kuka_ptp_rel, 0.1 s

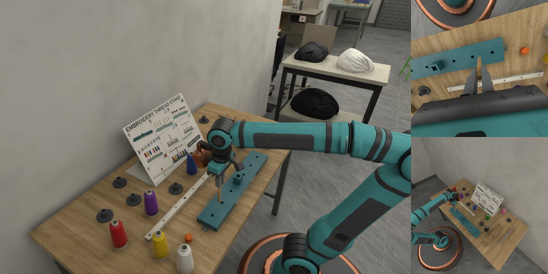R joints -8 -24 124 -1 80 14, 408 44 164, 0 -2 -100, 10 99 -2, 11. Base. Camera 127 733 883, 37 -74 -57, -89 -45 1

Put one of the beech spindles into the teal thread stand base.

PTP_REL {A1 -1.23, A2 0.32, A3 0.41, A4 0.00, A5 -0.71, A6 1.24}
GRIP(0.0)
